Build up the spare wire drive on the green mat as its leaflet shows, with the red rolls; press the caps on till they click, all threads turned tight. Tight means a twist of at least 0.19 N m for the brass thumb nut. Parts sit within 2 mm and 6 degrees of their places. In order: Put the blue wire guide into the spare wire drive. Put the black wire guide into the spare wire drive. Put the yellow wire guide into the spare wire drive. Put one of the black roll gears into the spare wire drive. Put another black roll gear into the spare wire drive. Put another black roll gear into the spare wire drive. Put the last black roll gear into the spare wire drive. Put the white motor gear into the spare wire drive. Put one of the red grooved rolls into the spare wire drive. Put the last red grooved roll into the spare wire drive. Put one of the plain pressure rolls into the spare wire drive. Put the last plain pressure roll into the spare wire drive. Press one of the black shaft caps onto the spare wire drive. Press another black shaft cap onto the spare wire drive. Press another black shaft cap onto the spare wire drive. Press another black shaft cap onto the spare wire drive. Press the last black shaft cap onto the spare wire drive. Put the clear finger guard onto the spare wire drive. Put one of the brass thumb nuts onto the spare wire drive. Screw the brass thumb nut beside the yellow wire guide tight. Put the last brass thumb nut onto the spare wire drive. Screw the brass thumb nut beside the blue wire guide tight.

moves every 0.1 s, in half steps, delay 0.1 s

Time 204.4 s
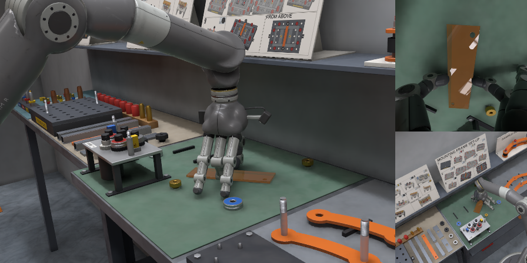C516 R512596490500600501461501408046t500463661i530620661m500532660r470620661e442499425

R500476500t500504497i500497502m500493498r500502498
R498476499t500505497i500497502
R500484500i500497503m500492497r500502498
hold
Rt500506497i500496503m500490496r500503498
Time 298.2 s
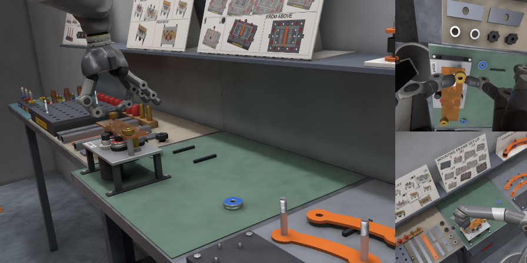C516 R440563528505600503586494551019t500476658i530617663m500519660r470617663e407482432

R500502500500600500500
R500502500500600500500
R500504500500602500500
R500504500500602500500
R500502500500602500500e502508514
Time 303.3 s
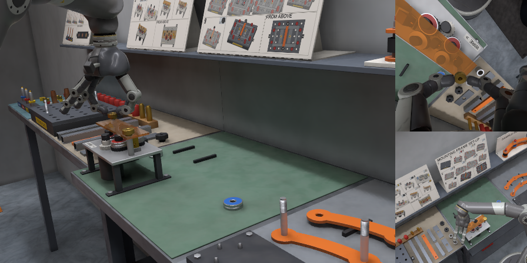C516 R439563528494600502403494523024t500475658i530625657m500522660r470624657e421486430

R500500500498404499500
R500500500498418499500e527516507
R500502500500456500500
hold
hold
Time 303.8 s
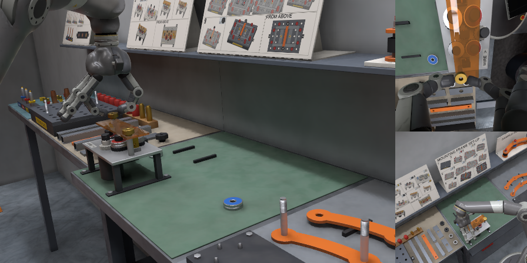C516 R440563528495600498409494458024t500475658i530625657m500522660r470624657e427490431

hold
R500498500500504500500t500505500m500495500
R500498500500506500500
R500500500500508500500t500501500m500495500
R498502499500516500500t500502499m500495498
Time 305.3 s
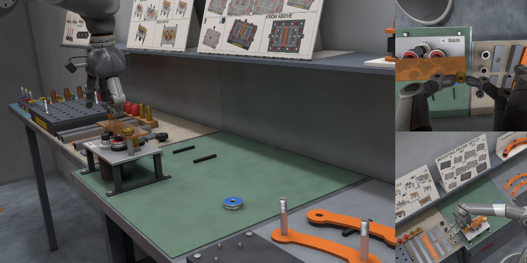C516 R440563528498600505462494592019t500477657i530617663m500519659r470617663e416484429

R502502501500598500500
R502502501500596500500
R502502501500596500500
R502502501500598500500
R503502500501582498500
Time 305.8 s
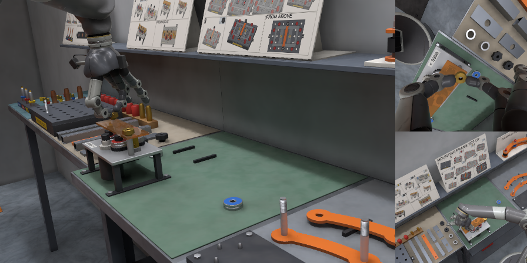C516 R440563528503600505552495585019t500477658i530617663m500519659r470617663e410482431

R503502500501544498500
hold
hold
R502502501500540500500e504504505
R503502500500582500500
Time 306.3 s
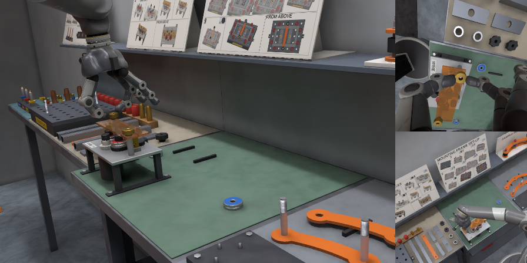C516 R440563528505600504577494564019t500477657i530617663m500519660r470617663e408482432

R503502500500596500500
R503502500500598500500
R503502500500600500500
R501502498500602500500t500505498i500498502m500494498r500498502
R501502498500602500500
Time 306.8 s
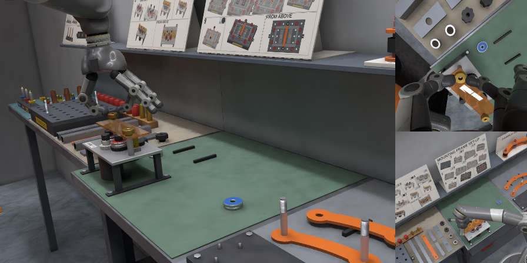C516 R440563528506600499597494476019t500477658i530617663m500519659r470617663e406483435

R501502498499602502500t500506498i500497503m500493498r500497503
R501502498499602502500e502506514
R501502498500602500500t500507497i500499500m500491497r500497502
R501502498500602500500i500502498m500491496r500499500
R500502500498604499500
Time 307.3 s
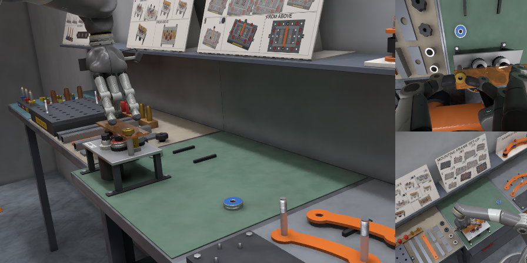C516 R440563527502600495534495406019t500476658i530613667m500518660r470613667e405484439

R500502500500604500500t500509496i500504497m500490495r500497502
R500502500500600500500t500510495m500488494
R501502498500566500500i500503497m500487494r500495503
R501502498500524500500
Rt500511495i500501499m500485493r500497502
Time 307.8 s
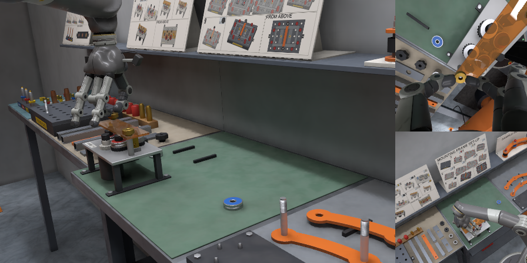C516 R440563527497600495456494410018t500477658i530612667m500519660r470609669e403484441

hold
Rt500510495m500486493r500498501
Rt500504498i500502499m500494497r500499500
R501502498500494500500t500499500i500501500m500501500r500501499
R501502498500492500500t500498500m500502500
R501502498500488500500t500497500m500503500
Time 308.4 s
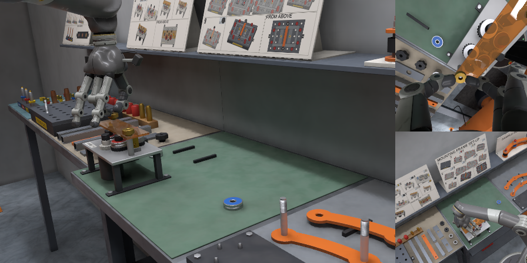C516 R440563527497600495458494410019t500476658i530611668m500519660r470606670e403484440

R500502500500456500500
R500500500500418500500t500498500e514500495
R500500500499400502500i500504497m500502500r500503498
R501500498500398500500t500501500i500508494m500501500r500509495
R499500502500398500500i500507495r500511493
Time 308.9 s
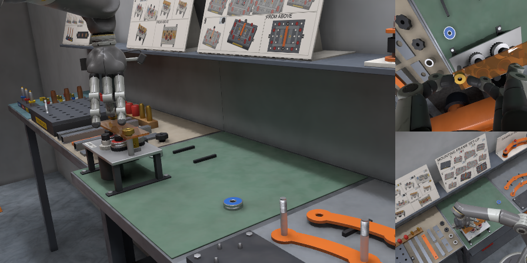C516 R440563527501600494519494402025t500474658i530610669m500522660r470609669e405484440

R499498502500398500500i500507495r500508494
R502500501500398500500i500506495
R500500500500398500500i500505496r500501499
R500500500500398500500r500500499
R502500501500398500500
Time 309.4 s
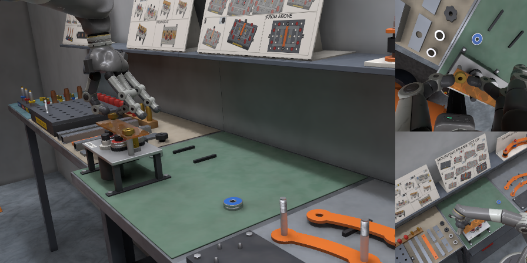C516 R440563528505600497592494462024t500475658i530618663m500522660r470614666e406483437

R500500500500400500500r500501499e513498482
R500500500500402500500r500504497
R500500500500402500500r500507495
R499500502500404500500
R500500500499430502500
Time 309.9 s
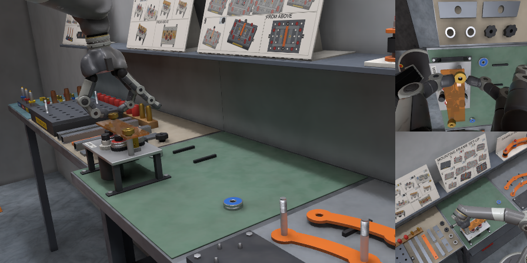C516 R440563528506600503584494554024t500475658i530620661m500522660r470613667e408482432

R501500498499468502500r500505496
R500500500r500505496
Rr500504496
hold
R500500500500476500500i500501499r500503497
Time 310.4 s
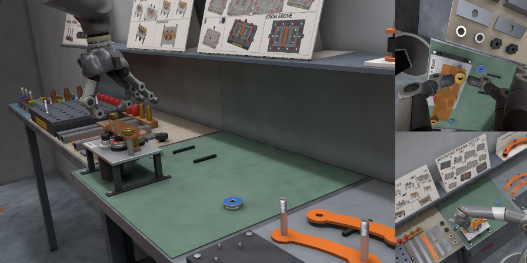C516 R440563528504600504569494572024t500475658i530620661m500522660r470619662e409482432

R499500502500434500500r500505496
R499500502500408500500r500505496
R500500500500402500500i500502498r500505496
R500500500500404500500r500502498e524504490
R500500500500404500500
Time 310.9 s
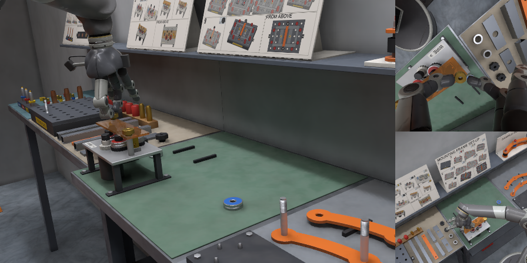C516 R440563528501600506506494600024t500475658i530619662m500522660r470622660e412483430

R500500500500402500500i500505496r500503498
R497500500500402500500r500505496
R498500499500402500500r500504496
R500502500499402502500i500504496
R500500500499404502500e531518505
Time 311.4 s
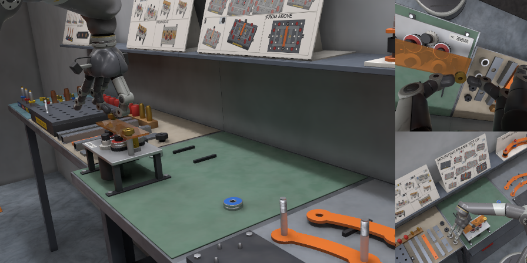C516 R440563528496600504423494563024t500475658i530622660m500522660r470624657e418485429

R498500499500404500500i500503497
R500500497500404500500i500505496
R500500500500402500500
R500502500498406499500i500504497e537524507
R500502500498440499500i500501499
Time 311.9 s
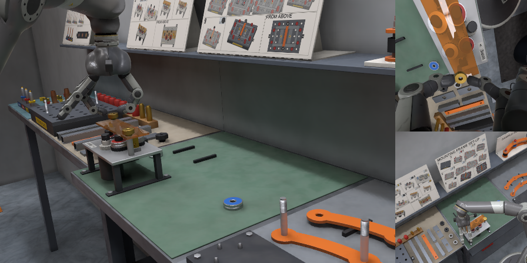C516 R440563527494600499403494475024t500475658i530625657m500522660r470624657e425489431

hold
hold
hold
R500498500500502500500t500503500m500496500
R498498499500504500500t500505500m500495500
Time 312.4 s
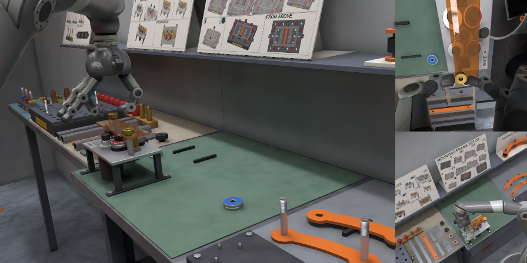C516 R440563527495600498409494459024t500475658i530623659m500522660r470624657e429491431

R498500499500508500500m500495500
R500502500500516500500t500500499m500499500e504502498
R499502502500548500500t500502498i500500499m500495497r500498502e488492496
R499502502500582500500i500499501r500496504e468480496
R499502502500596500500t500503499i500499501m500494498r500494505
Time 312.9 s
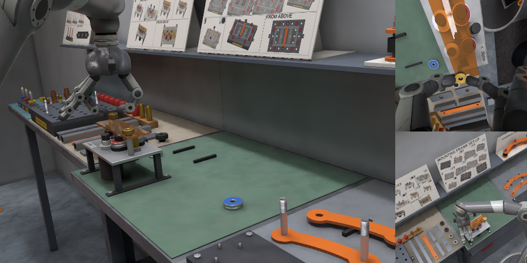C516 R440563528494600499401494485019t500477658i530621660m500519660r470624658e428490431

R500502500500598500500
R500502500500598500500i500500499r500498502
R500502500500598500500i500499500m500495498r500498501
R500502500500596500500i500499500
R500502500500596500500i500497502r500499501
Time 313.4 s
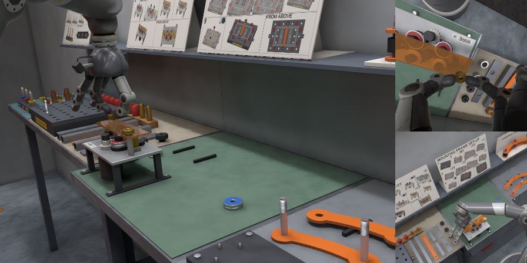C516 R440563528496600504430494571019t500476658i530620661m500519660r470618663e419486430

R500502500501598498500r500500501
R500502500501598498500
R500502500500596500500r500501499
R502502501500596500500e486496502
R502502501500598500500
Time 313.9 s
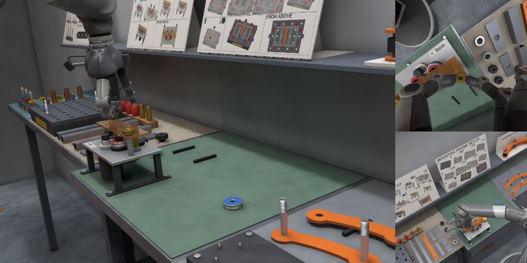C516 R440563528501600505516495599019t500477658i530617663m500519660r470616664e412483430

R503502500500598500500t500504498i500499501
R501502498501582498500
R500502500501542498500
Ri500498501m500494497
R502502501500500500500
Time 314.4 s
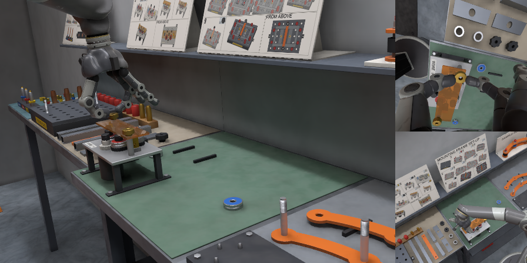C516 R440563528505600504573494568019t500477658i530616664m500519660r470616664e409482431

Rt500505498i500498502m500492497r500502498
hold
R502502501500514500500t500506497i500498502m500491496r500501499
R502502501500552500500t500507497i500497502m500490495
R503502500500586500500
R503502500500600500500t500508497i500497502m500489495r500503498
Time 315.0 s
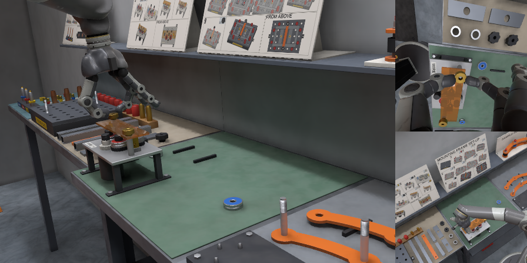C516 R440563528505600503584494553019t500477658i530613666m500519660r470614666e408482432

R501502498500602500500t500508496i500497502m500488494r500502498
R501502498500602500500e499506514
R501502498500602500500t500509496i500497502m500486493
R501502498500602500500r500495503
R501502498500602500500t500510495i500497502m500485492r500493505
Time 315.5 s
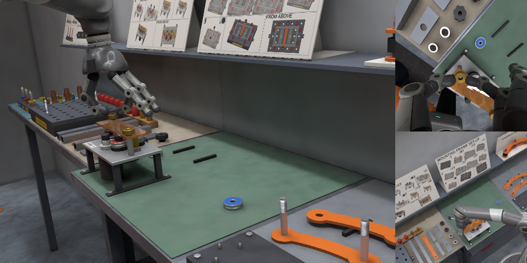C516 R440563528505600497592494460019t500477658i530609669m500519660r470615665e406483436

R501502498500602500500m500484492r500492505
R501502498498602499500t500511495i500497502r500494504
R501502498498602499500i500497501m500483491r500496502
R501502498500602500500t500512494i500497501m500482490r500496502
R501502498500602500500e500502503
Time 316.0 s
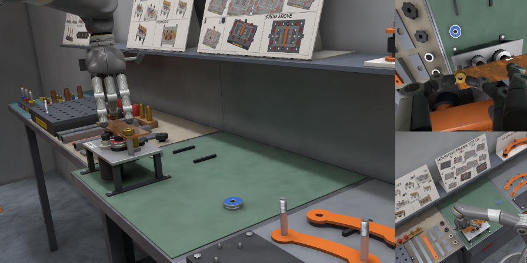C516 R440563527501600494517494402019t500477658i530605671m500519660r470606671e404484440

R501502498500590500500t500513493i500498501m500481489r500497502
R501502498500550500500i500497502m500480489r500497502
R501502498500514500500
Rt500514493i500497502m500479488r500497502
Rt500515492i500497502m500478487r500497501
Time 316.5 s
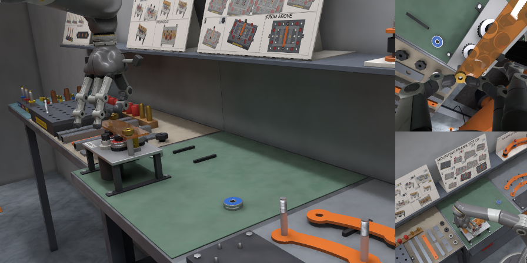C516 R440563527497600495457494410019t500477658i530601673m500519660r470601673e404484440

Rt500510495i500498501m500485492r500498501
R501502498500496500500t500502499i500501499m500496499r500501499
R501502498500494500500t500499500m500501500
R501502498500492500500t500497500m500503500r500502499
R501502498500478500500
R500500500500442500500
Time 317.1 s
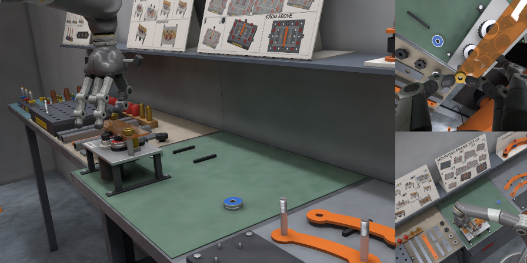C516 R440563527497600495460495408020t500476658i530600673m500519660r470600674e404484440

R499500502500410500500
R500500500500398500500i500502499m500501500r500502499
R502500501500398500500t500501500i500512493m500501500r500512493
R502498501500398500500i500514491r500516490
R500500500500400500500i500514491r500515490
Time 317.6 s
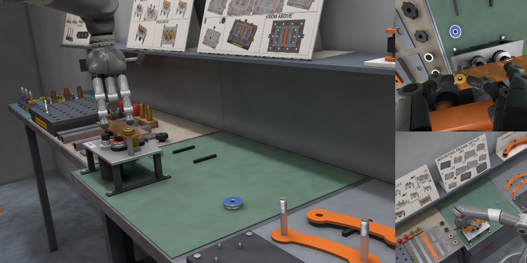C516 R440564527502600495537495407025t500474658i530604671m500522660r470604672e405484439

R500500500500400500500i500510493r500510492
R500500500500398500500i500507495e511496485
R500500500500398500500i500504497
R502498501500398500500
R500498500500400500500
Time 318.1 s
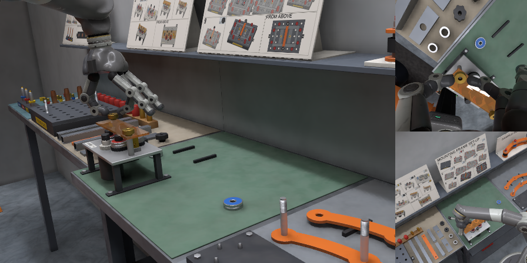C516 R440564528505600498598494479024t500475658i530620661m500522660r470620660e407483435

R500500500500400500500
R500500500500402500500i500501499r500501500
R499500502500412500500r500501499
R499500502500448500500i500501499
R500500500i500501499r500501499
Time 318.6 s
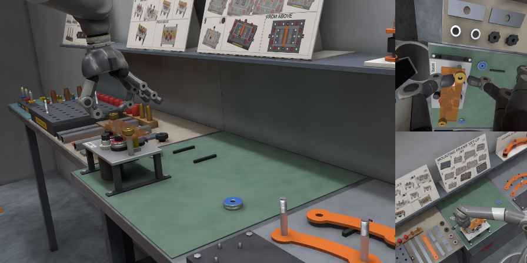C516 R440563528505600503575494566024t500475658i530621660m500522660r470622659e408482432

Ri500501499
Ri500502499r500502499
R500500500500492500500
R499500502500456500500e515502493
R499500502500420500500
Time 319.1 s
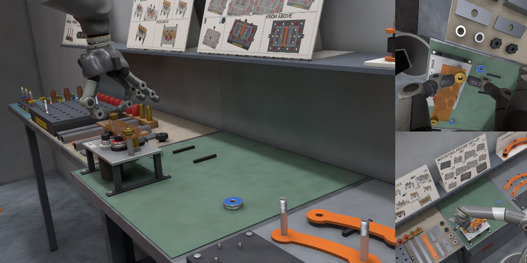C516 R440563528505600504568494573024t500475658i530624658m500522660r470624658e408482431

R501500498500406500500
R498500499500402500500
R498500499499402502500
R500500500499404502500i500500499r500500499
R502500501500404500500i500501499r500501499
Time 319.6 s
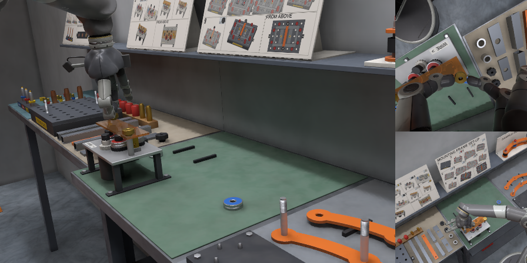C516 R440563528500600506489494599024t500475658i530624658m500522660r470624658e414483429

R500500500500404500500e530512500
R498500499500404500500
R500500500500404500500
R497500500500404500500
R498500499498404499500
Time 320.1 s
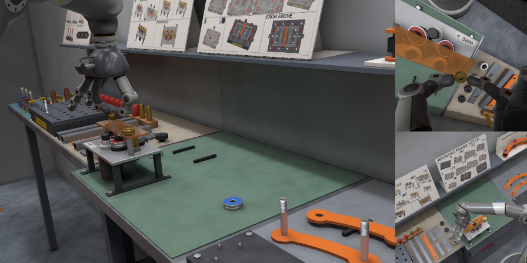C516 R440563528495600504414494550024t500475658i530625657m500522660r470625657e421486429

R501502498498404499500
R500500500500404500500e527520507
R500500500500422500500
R500500500500462500500
hold
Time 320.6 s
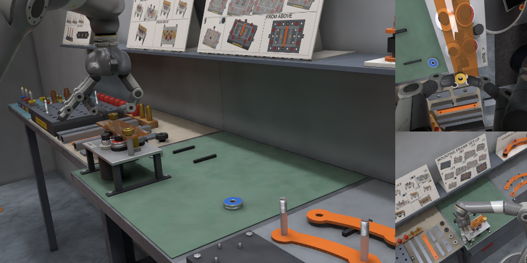C516 R440563527494600499406494465024t500475658i530625657m500522660r470625657e427490431

hold
hold
R500500500500502500500t500505500m500495500
R500500500500504500500
R500500500500508500500t500501500m500495500
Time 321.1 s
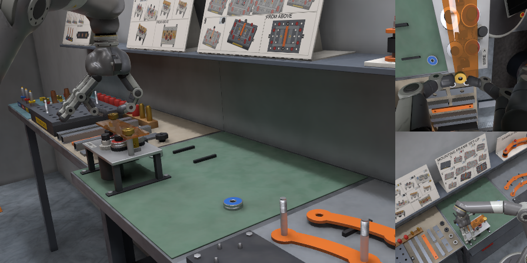C516 R440563528494600499408494462023t500475658i530625657m500522660r470625657e427490431

R498500499500516500500t500502499m500496498r500499501
R498502499500548500500t500503498i500496503m500495497r500497503e477486501
R500502500500582500500t500504498i500495504m500495497r500496503
R500502500500598500500i500494505
R500502500500600500500r500498502
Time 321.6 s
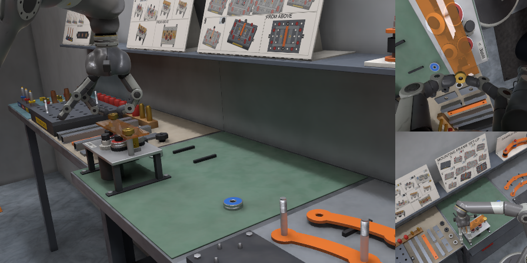C516 R440563528494600501400494498019t500477658i530621660m500519660r470622659e423488431

R500500500500598500500r500497503
R500500500500596500500i500498502r500496503
R502500501500594500500r500499500
R502500501500594500500
R502500501500594500500i500500499r500499500
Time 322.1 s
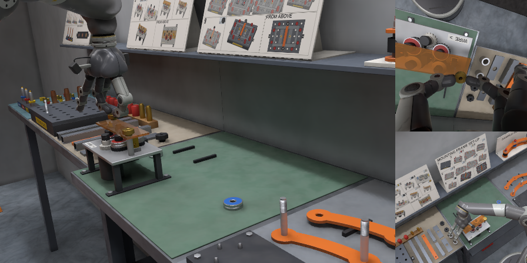C516 R440563528497600505439494579019t500477658i530618663m500519660r470617663e416484430

R502500501500594500500
R502500501500594500500i500500499m500494498r500498502
R502500501501594498500t500504498i500499501m500493497r500498502
R502500501501594498500
R503502500500594500500t500505498i500497503m500492497r500497502
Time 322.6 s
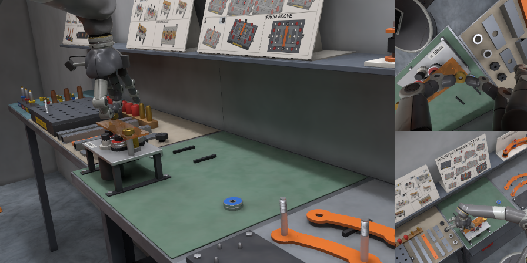C516 R440563528502600505526494597019t500477658i530617663m500519660r470617663e409482431

R503502500500592500500
R503500500500562500500t500506497i500497502m500491496r500497502
R503502500500524500500t500507497i500497502m500490495r500498502
Rt500508496i500497502m500489494r500497502
hold
